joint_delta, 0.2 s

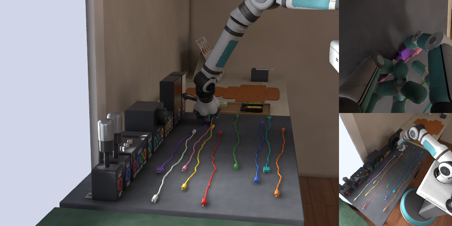R joints 23 76 72 106 -37 21, 616 -397 9, 2 -64 -77, -94 -27 20, 27, tips 0 11 128, 35 -11 146, 22 30 146, 14 -9 107, 21 8 83. Torso joints 813. Base. Camera 361 1780 519, 19 -96 -21, -98 -19 0

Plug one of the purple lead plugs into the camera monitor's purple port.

R500513488499499502514t500517473i500500500m500500500r498492487l498498511
